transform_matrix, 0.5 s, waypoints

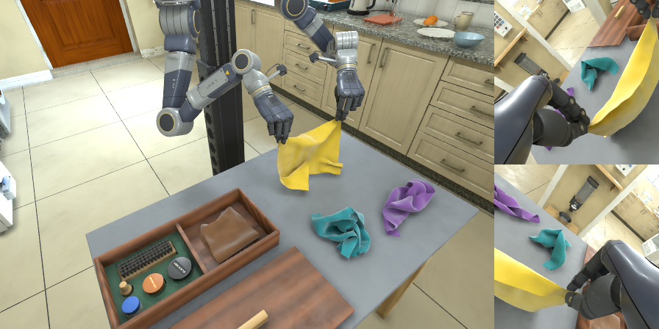R 453 -96 192, 19 1 -98, 98 5 19, 0, tips 14 34 124, 17 47 124, 7 45 62, -10 43 56, -22 42 51. L 454 135 191, 15 -11 -98, -82 54 -19, 0, tips 16 -41 125, 24 -46 124, 8 -47 125, -10 -43 56, -22 -42 51. Base. Camera 954 -519 654, -65 39 -65, 53 85 -3
right matrix: -0.047 0.981 0.188 0.453 0.999 0.046 0.008 -0.096 0.000 0.189 -0.982 0.192; gripper: 0.000; thumb: 0.014 0.034 0.124; index: 0.017 0.047 0.124; middle: 0.007 0.045 0.062; ring: -0.010 0.043 0.056; little: -0.022 0.042 0.051
left matrix: -0.554 -0.819 0.151 0.454 -0.833 0.543 -0.108 0.135 0.006 -0.185 -0.983 0.191; gripper: 0.000; thumb: 0.016 -0.041 0.125; index: 0.024 -0.046 0.124; middle: 0.008 -0.047 0.125; ring: -0.010 -0.043 0.056; little: -0.022 -0.042 0.051
base: 0.000 0.000 0.000

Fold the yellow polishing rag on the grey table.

right matrix: -0.107 0.961 0.257 0.424 0.994 0.103 0.028 -0.097 0.001 0.258 -0.966 0.255; thumb: 0.017 0.052 0.118; index: 0.020 0.030 0.116; middle: 0.007 0.045 0.063; little: -0.021 0.041 0.051
left matrix: -0.518 -0.826 0.223 0.427 -0.855 0.500 -0.139 0.136 0.003 -0.262 -0.965 0.254; thumb: 0.017 -0.061 0.117; index: 0.021 -0.039 0.121; middle: 0.006 -0.039 0.121; ring: -0.010 -0.042 0.056; little: -0.021 -0.041 0.051
